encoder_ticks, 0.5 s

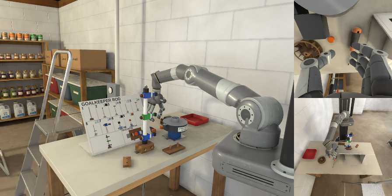R joints 29 71 11 34 -35 87 -120, 764 -340 94, 5 -1 -100, 31 95 1, 48, tips 0 -36 176, 30 34 178, 0 34 178, -30 34 178. Torso joints 712. Base. Camera -67 818 546, 60 -77 -22, -78 -62 2
2382,2851,2170,2438,1652,3034,678,48,0,-36,176,30,34,178,0,34,178,-30,34,178,712,0,0,2048

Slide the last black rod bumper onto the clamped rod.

2443,2810,2198,2526,1653,2983,528,34,0,-28,175,30,29,178,0,27,177,-30,28,178,712,0,0,2048
